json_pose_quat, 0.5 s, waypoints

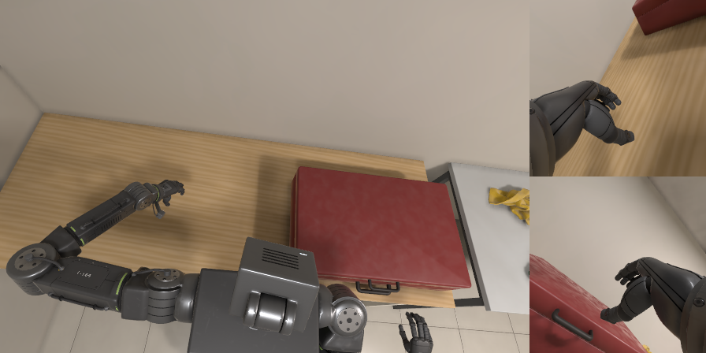R 58 -496 1036, 86 0 -52, 52 0 86, 55, tips 12 5 104, 18 73 105, 3 73 105, -11 74 102, -23 76 91. L 417 313 958, 0 0 -100, -82 57 0, 50, tips 12 -8 105, 18 -70 105, 3 -70 105, -11 -71 102, -23 -73 92. Base. Camera 38 62 1965, 45 -7 -89, 7 -99 12
{"right": {"position": [0.058, -0.496, 1.036], "rotation": [0.348, 0.614, 0.618, 0.347], "gripper": 0.055, "thumb": [0.012, 0.005, 0.104], "index": [0.018, 0.073, 0.105], "middle": [0.003, 0.073, 0.105], "ring": [-0.011, 0.074, 0.102], "little": [-0.023, 0.076, 0.091]}, "left": {"position": [0.417, 0.313, 0.958], "rotation": [0.000, 0.463, -0.886, 0.001], "gripper": 0.050, "thumb": [0.012, -0.008, 0.105], "index": [0.018, -0.070, 0.105], "middle": [0.003, -0.070, 0.105], "ring": [-0.011, -0.071, 0.102], "little": [-0.023, -0.073, 0.092]}, "base": [0.000, 0.000, 0.000]}

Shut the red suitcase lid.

{"right": {"position": [0.049, -0.497, 1.051], "rotation": [0.344, 0.616, 0.620, 0.343], "gripper": 0.056, "little": [-0.023, 0.076, 0.092]}, "left": {"position": [0.418, 0.313, 0.958], "little": [-0.023, -0.072, 0.092]}}
